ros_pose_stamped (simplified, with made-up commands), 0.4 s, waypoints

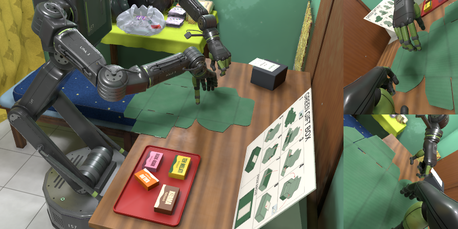R 533 -21 859, 14 -2 -99, 9 100 -1, 91, tips 15 -7 125, 21 100 125, 4 100 125, -13 100 122, -28 99 105. L 562 173 852, 15 -3 -99, -61 78 -12, 33, tips 15 -14 109, 16 -80 110, 6 -43 75, -10 -40 66, -21 -39 59. Base. Camera 751 -1243 1615, -22 79 -57, 96 28 2
right_pose: {position: {x: 0.5334, y: -0.0213, z: 0.8593}, orientation: {x: 0.043, y: 0.997, z: -0.006, w: 0.068}}
right_gripper: {position: 0.0915}
right_thumb: {thumb_x: 0.0151, thumb_y: -0.0067, thumb_z: 0.1246}
right_index: {index_x: 0.0212, index_y: 0.0998, index_z: 0.1255}
right_middle: {middle_x: 0.0040, middle_y: 0.0997, middle_z: 0.1254}
right_ring: {ring_x: -0.0125, ring_y: 0.1000, ring_z: 0.1219}
right_little: {little_x: -0.0277, little_y: 0.0991, little_z: 0.1051}
left_pose: {position: {x: 0.5616, y: 0.1729, z: 0.8525}, orientation: {x: -0.326, y: 0.942, z: -0.038, w: 0.065}}
left_gripper: {position: 0.0327}
left_thumb: {thumb_x: 0.0154, thumb_y: -0.0140, thumb_z: 0.1090}
left_index: {index_x: 0.0155, index_y: -0.0800, index_z: 0.1096}
left_middle: {middle_x: 0.0062, middle_y: -0.0435, middle_z: 0.0748}
left_ring: {ring_x: -0.0099, ring_y: -0.0398, ring_z: 0.0662}
left_little: {little_x: -0.0213, little_y: -0.0386, little_z: 0.0593}
base: {forward: 0.0000, left: 0.0000, turn_left: 0.000}

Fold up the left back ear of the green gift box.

right_pose: {position: {x: 0.5312, y: -0.0213, z: 0.8608}, orientation: {x: 0.043, y: 0.997, z: -0.006, w: 0.069}}
right_gripper: {position: 0.0909}
right_thumb: {thumb_x: 0.0152, thumb_y: -0.0066, thumb_z: 0.1246}
right_index: {index_x: 0.0211, index_y: 0.0998, index_z: 0.1255}
right_middle: {middle_x: 0.0040, middle_y: 0.0998, middle_z: 0.1254}
right_ring: {ring_x: -0.0125, ring_y: 0.0995, ring_z: 0.1217}
right_little: {little_x: -0.0279, little_y: 0.1008, little_z: 0.1048}
left_pose: {position: {x: 0.5596, y: 0.1732, z: 0.8541}, orientation: {x: -0.326, y: 0.942, z: -0.038, w: 0.066}}
left_gripper: {position: 0.0330}
left_thumb: {thumb_x: 0.0154, thumb_y: -0.0138, thumb_z: 0.1090}
left_index: {index_x: 0.0155, index_y: -0.0793, index_z: 0.1100}
left_middle: {middle_x: 0.0062, middle_y: -0.0437, middle_z: 0.0739}
left_ring: {ring_x: -0.0100, ring_y: -0.0397, ring_z: 0.0662}
left_little: {little_x: -0.0210, little_y: -0.0386, little_z: 0.0593}
base: {forward: -0.0677, left: 0.0000, turn_left: 0.002}
